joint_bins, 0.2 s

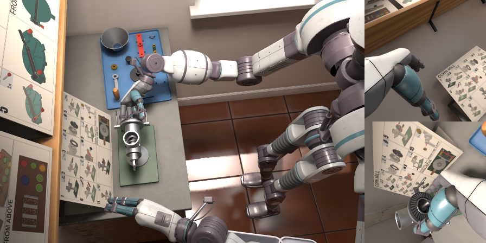R joints 27 15 -3 93 71 -74 74, 711 -89 1029, -1 100 2, 70 2 -71, 66, tips 21 1 153, 20 119 155, 9 55 84. L joints 46 72 -40 120 32 -29 47, 695 301 1216, 60 -22 -77, -72 26 -64, 119, tips 21 14 152, 30 -130 154, 6 -130 154. Torso joints 568. Base. Camera 571 515 2225, -4 -44 -90, -100 8 0

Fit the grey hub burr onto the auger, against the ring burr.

128 128 128 128 128 128 128 141 128 128 128 129 127 128 128 128 132 128 128 128 128 128 128 128 255 128 128 128 128 128 128 128 128 128 128 128 128 128
